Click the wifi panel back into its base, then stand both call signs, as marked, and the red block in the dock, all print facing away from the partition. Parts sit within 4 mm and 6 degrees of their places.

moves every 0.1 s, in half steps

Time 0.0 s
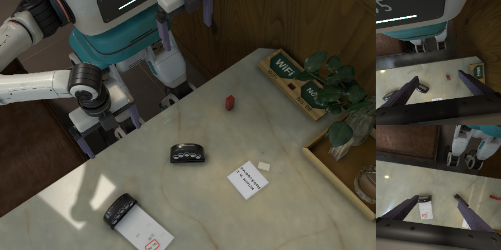C562 R438742368500600500581500559128e364687375 L486730442500600500581500559128e547681481

hold
R509512494496512501500 L484504486500508494500e480482480
R520528482490530503500 L460510465502522485500e446458450
R528546472484546502500 L438516444503534479500e417460420
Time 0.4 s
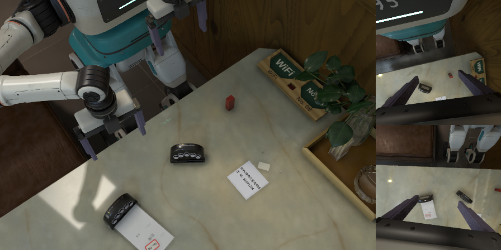C562 R441746366498600495589504546128e366686375 L480731436507600501587493550128e542677476

R537554466482558501500 L424524429503542479500e393460414
R545558466479564499500 L419536420501548481500e388476419
R547558467479566497500 L421546417500548485500e396504424
R550554469480568495500 L423558417497546495500e417530435
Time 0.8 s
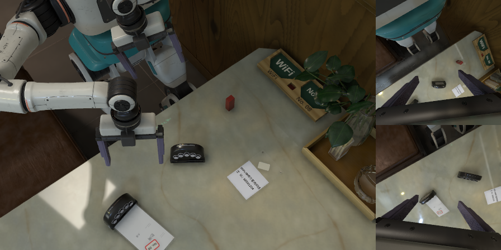C562 R450759358493598482600507498128e378687372 L463740419520598498597480517128e519673457

R552552470482568494500 L427570416493546504500e443544449
R556548475486568493500 L433580418489544513500e469554460
R559542479488568493500 L440590420485540521500e498574469
R562538486492568492500 L447596425482538525500e512584476
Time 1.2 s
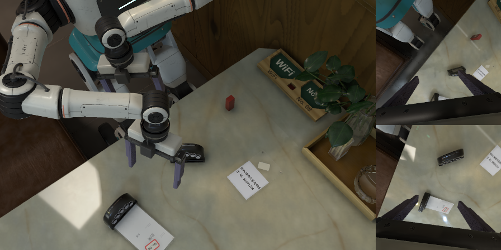C562 R462769353486597478585501448128e396689371 L449758402508599486599490487128e510685448

R566532493497568495500 L450598428481534523500e514584482
R568528499499568496500 L459592438484528519500e505568486
R568530501499568498500 L470584454487518514500e502558491
R556540502500560500500 L482556472492510508500
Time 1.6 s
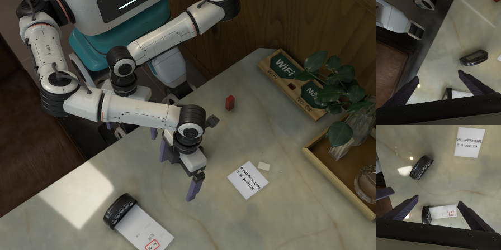C562 R477776353478597487548500412128e417696375 L442777390494597477596499471128e510700444

R539552500500546500500 L493524487
R520544497500528500500
L500500500498500501500
R502502499
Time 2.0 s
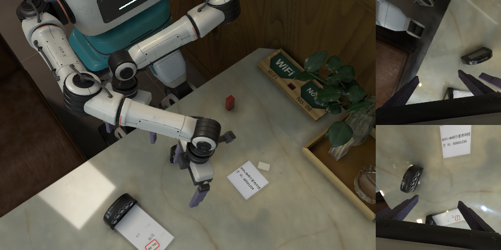C562 R481783353475597492532501405128e427703379 L441778389493597475595500469128e510702444

hold
hold
R499500498 B502500505
B507500519
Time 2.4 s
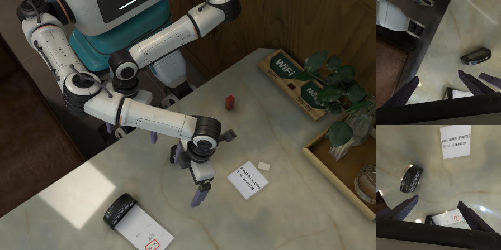C562 R482783353476597491534500406128e427703379 L442778389493597475596499471128e511702444

L502500499 B513500537
R504502501 B518501552
L504500501 B522501560
R502500501 L502500501 B523501562
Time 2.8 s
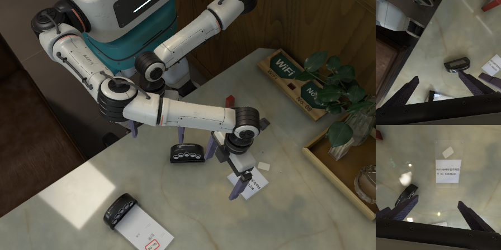C562 R509783357477597488548500412128e448703374 L464778387497597474599500486128e521702451

B521501558
B517501548
B511501532
R498500499 B505500514
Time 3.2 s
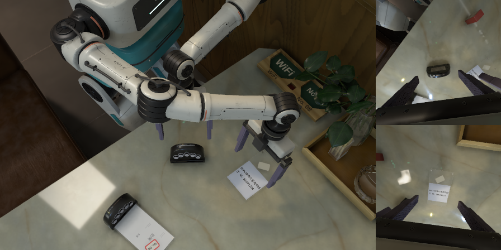C562 R530783364479597485559500419128e470703373 L482778387500597474600500499128e532702459

R495500497 L496500499
hold
hold
hold
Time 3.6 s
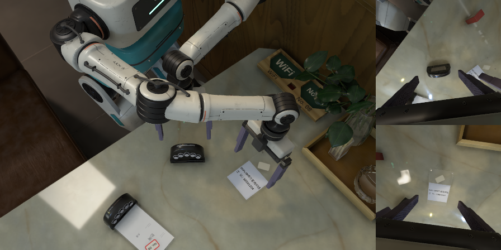C562 R529783363479597485559500419128e470703372 L481778387500597474600500499128e531702459

hold
hold
R495524497 L500528494
R490546494 L500554485
R490554492 L499564482
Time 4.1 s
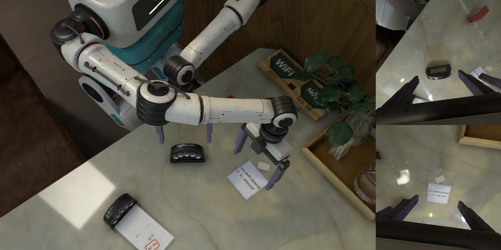C562 R528788362479597485559500419128e469705372 L481784385500597474600500499128e530706458

R492548494 L500558484
R491544496 L501550487
R493538496 L501544487498498501500
R495532497 L499538490
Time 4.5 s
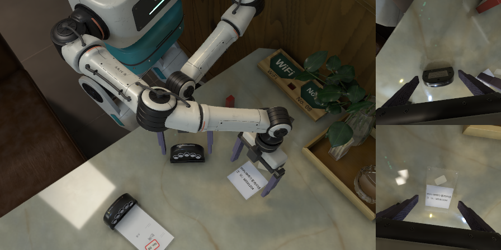C562 R527798361479597485559500419128e469710371 L481796382500597474600500499128e527712456

R495526497 L500532492
R495520497 L500524494
R498516499 L501516496e498522501
L499508498
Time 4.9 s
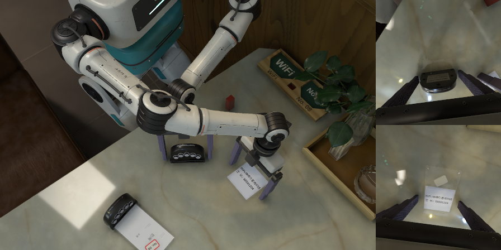C562 R526802361479597485559500419128e469713371 L481801381500597474600500500128e526717455

R500502500
L500500500
R500500500500500500460 L500500500500500500460
R500500500500500500460 L500500500500500500460
R500500500500500500460 L500500500500500500460
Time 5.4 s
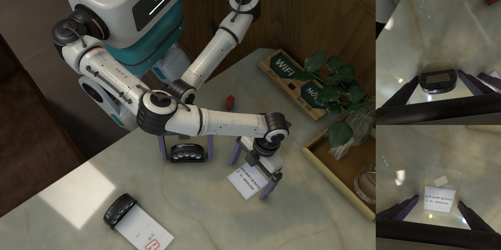C562 R526802361479597485559500419127e469713371 L481801381500597474600500500128e526717455

R500500500500500500460
R500500500500500500460
R500500500500500500490 L500500500500500500460
R500500500500500500490 L500500500500500500490
R500500500500500500490 L500500500500500500490
L500500500500500500490
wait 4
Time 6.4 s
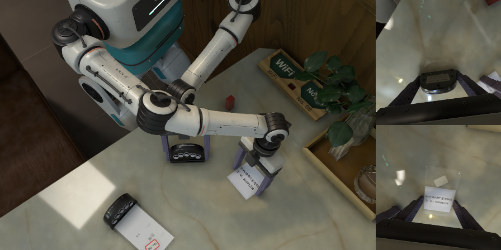C562 R526802361479597485559500419095e469713371 L481801381500597474600500500108e526717455

R501480504498504501500 L505486503499492498500
R504458507498512499500 L512474507501484496500
R510454514497522497500 L520470511498478494500
R512464522495534497500 L523474517498472494500
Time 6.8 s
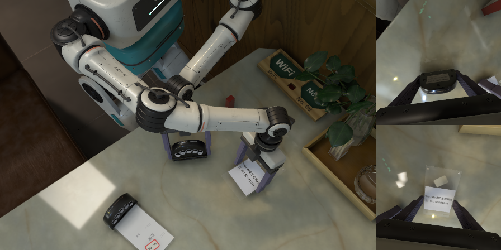C562 R527796362479597485551498414095e469709371 L483797382505596474599497510108e527714456

R516476529495542497500 L530476519498464492500
R517484533493548496500 L534476520496458491500
R518486537495552495500 L537478522493456489500
R516482539497554495500 L538480525491454488500
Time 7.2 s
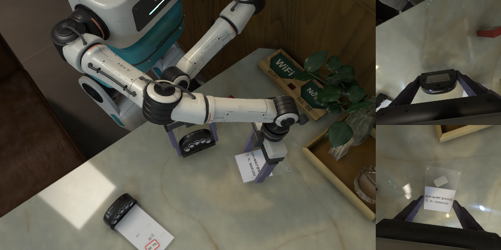C562 R530792369477597489518493402095e473708375 L491792386519595474592492539108e528709456

R513476542500554494500 L538480525489454488500
R510468545503552495500 L536480526487454489500
R505460550507552496500 L538480525484454488500
R499458554510552497500 L538484525482454488500
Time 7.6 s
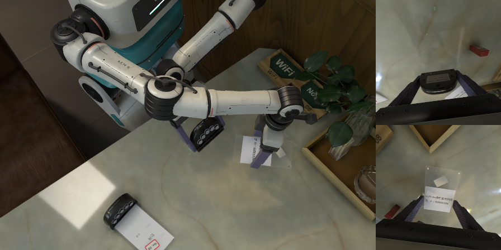C562 R533785379478598500478495403095e473706376 L499788392537589474572491569108e528705456

R484464552508544498500 L537484523482456488500
R474472544506532500500e475476474 L535484522480460489500
R480484528504518501500e483482484 L528486522481466490500e500504500
L523488519483472492500
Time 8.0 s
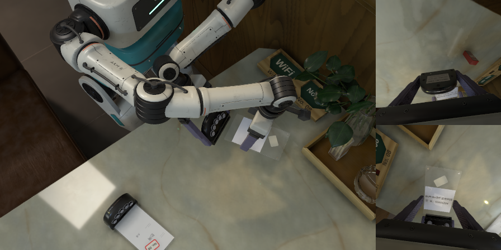C562 R529779388480598509454499411095e469701371 L506785397551582475547497588108e528704457

L515494509491484496500
hold
hold
hold
hold
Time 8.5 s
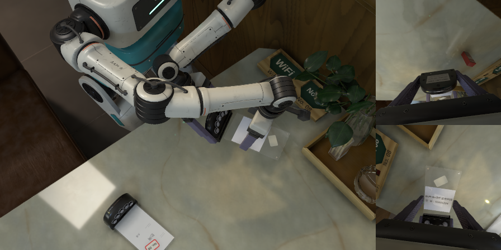C562 R529779388480597510454499411095e469701372 L508784398555580475541500591108e528704457

R494506502 L500500500499498498500
R489510505
R487508505
R491504504
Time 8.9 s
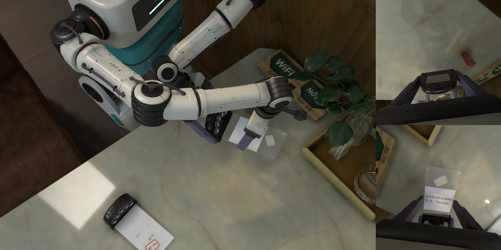C562 R527781389480597510454499411095e468701370 L508784398555580476540500592108e528705456

R496506501
R498506499 L500500500501500502500
R497504495 L500498500505500513500
R496502493 L500494500511500526500
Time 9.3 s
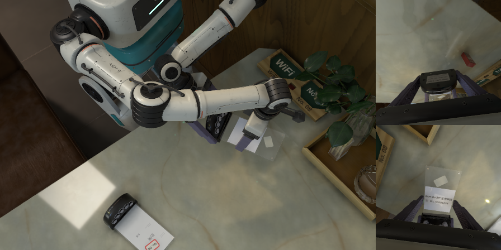C562 R526782389479597510454499411095e467702370 L508784398549584478540500592108e529705457

R497500495 L500492500512502530500
R498500499499500498500 L502494499511504528500
L504494501512508524500
R498500501 L506496500509510520500
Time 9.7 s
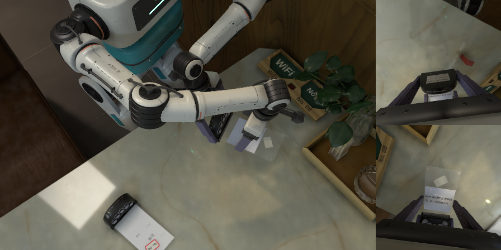C562 R526781389480597510453500412095e466702369 L508783398529594485544500590108e537705463

R497498503 L504496501505506511500
R495498503
hold
R498500501
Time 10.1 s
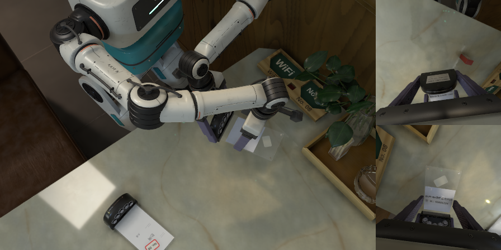C562 R525781389480598510453500412095e466701368 L509783398526595486546501589108e538706464

L502500499500500500500
L500500500
hold
R493500504
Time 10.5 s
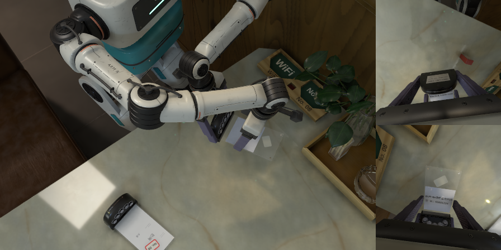C562 R525781389480598510453500411095e466701368 L509783398526595486546501589108e538706464

R486500508
R484498508
R484500508
R484500510
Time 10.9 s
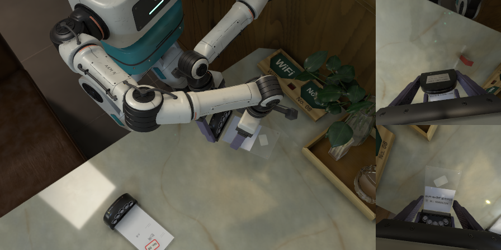C562 R522781390482598509453500412095e463700366 L507783398525596486546501589108e538706464

R484500510
hold
R491502506
R501502502
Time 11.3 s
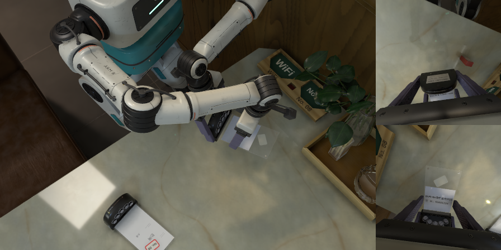C562 R522781391482598510453500412095e463700366 L507783399525596486547501589108e538706464

R510500497
R513500495
R513500493
R511500493
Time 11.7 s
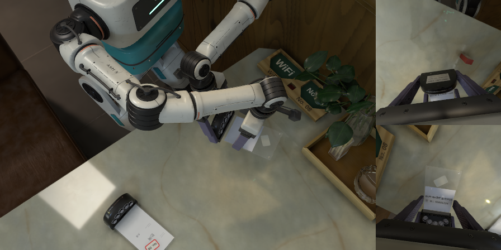C562 R524781390480597510454500411095e465701368 L509783398526596486546501589108e539706465

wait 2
R503498497
hold
R499498498
R494500502 L495498503500500500520
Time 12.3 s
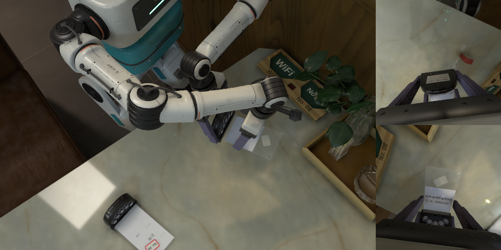C562 R524781390480597510454500411095e465701368 L509783398526595486546501589108e539706465

hold
hold
hold
hold
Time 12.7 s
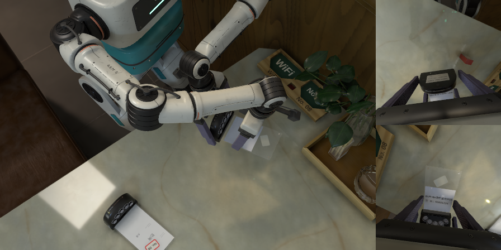C562 R524781390480598510454500411095e465701367 L509783398526595486546501589128e539706465

hold
L498498501
L494484502
L491464504
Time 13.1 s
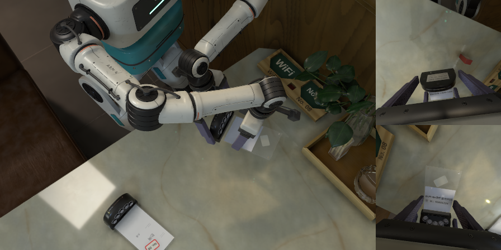C562 R524781390480598510454500411095e465701367 L508780398526595486546501589128e538705465

L492448508
L492436510499502498500
R502492506505494495500 L496424509498502499500
R503484510509488487500 L499414511496502499500
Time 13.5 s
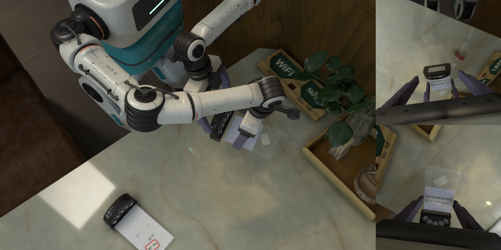C562 R524780391483598512456503410095e464701367 L507765400527595484547502588128e539698466

R504480514512484482500 L504404514496502499500
R505478517515480479500 L509398512496504499500
R507474521518476475500 L513398511496504499500
R508470525519472470500 L518398512493504498500
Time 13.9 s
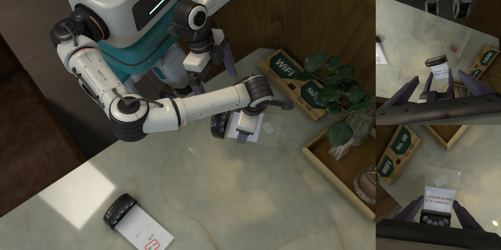C562 R525776395498598521474520406095e456700361 L509743403527594479549505587128e541687472

R507470527518470466500 L520398511493504498500
R508470531517470463500 L521398511493504498500
R509472533515470461500 L523400510493504498500e499448535
R509474535515470461500 L525404508493504496500e494442541
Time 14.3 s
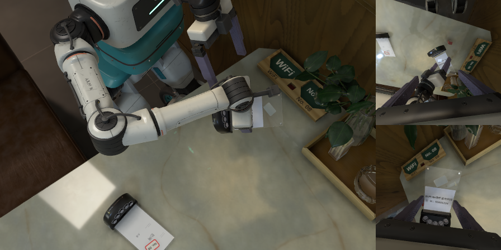C562 R527769402519592534504534406095e445703354 L514721405528592473553509585128e542676479

R512476538512472460500 L522416507493504496500e494454534
R512478540510472460500 L518434506493504498500
R512482545510474458500 L511462503
R514488548509474456500
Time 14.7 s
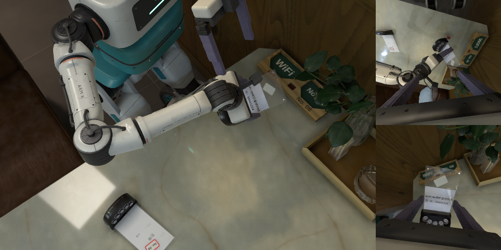C562 R530765411539580546534534413095e436709350 L517709407528591468555512583128e541669485

R516494554507476455500e471536493 L500500500
R518502561504478453500e481536497
R521512573504482453500
R527522582504484453500
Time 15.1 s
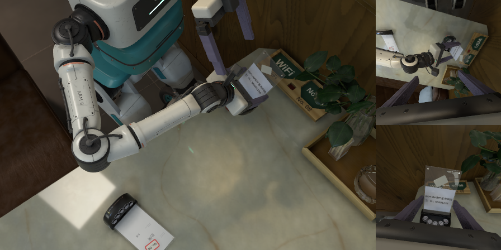C562 R534767425556561556557520421095e432718350 L517709407528591469555512583128e541670485

R538526589503486454500
R549526595501490456500
R561524592503494464500
R567522584504498474500
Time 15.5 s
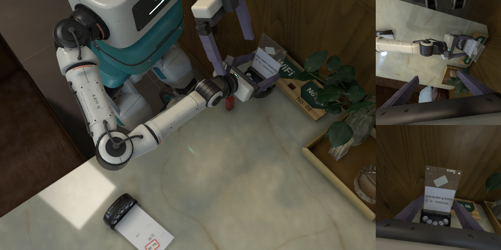C562 R546772445567542561567503425095e441732356 L517709407528591469555512583128e541669485

R567516565504502483500
R558512549504504491500
R536508526503504497500
hold
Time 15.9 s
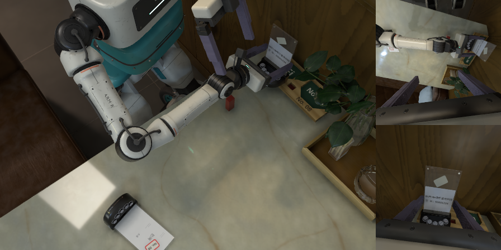C562 R556775454571536561565500424095e450744365 L517709407528591469555512583128e541669485

R501500498500502500500
hold
hold
R524502521505506495500
